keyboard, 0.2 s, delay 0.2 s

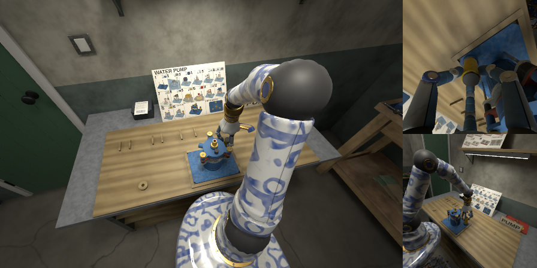R 123 606 467, 0 100 1, -77 1 -64, 28, tips 0 -22 146, 22 13 146, -16 11 145. Base. Camera 705, 0 77 64, 100 0 0

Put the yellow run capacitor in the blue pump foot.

> f4 x15 middle 1 0 0
